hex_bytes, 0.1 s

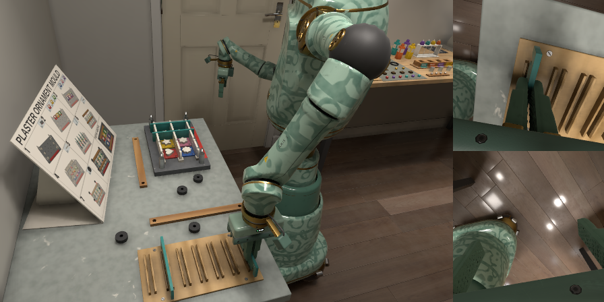R 39 688 1489, 0 100 0, 13 0 99, 110. L 109 631 491, 1 100 0, -95 1 -30, 5. Base. Camera 679, 5 58 82, 100 -8 0

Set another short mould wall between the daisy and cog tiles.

8008008008008008000007A88197067FA7F6863FFF800800800
